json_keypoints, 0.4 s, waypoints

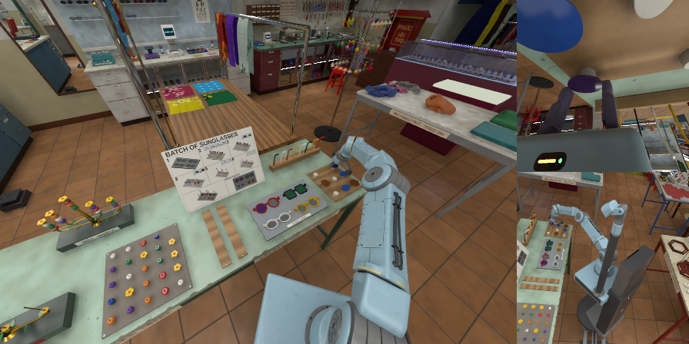R 815 -18 34, 25 24 -94, -69 72 0, 46. Base. Head 15 46. Camera 18 205 713, 67 18 -72, 26 -97 0
{"arm": {"points": [785.0, -46.9, 146.9, 838.2, -41.9, 34.5, 792.6, 5.5, 34.3]}, "base": [0.0, 0.0, 0.000], "head": [0.258, 0.802]}

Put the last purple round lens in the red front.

{"arm": {"points": [749.6, -11.1, 169.2, 801.9, -13.3, 56.9, 766.7, 38.1, 56.7]}, "head": [0.256, 0.802]}
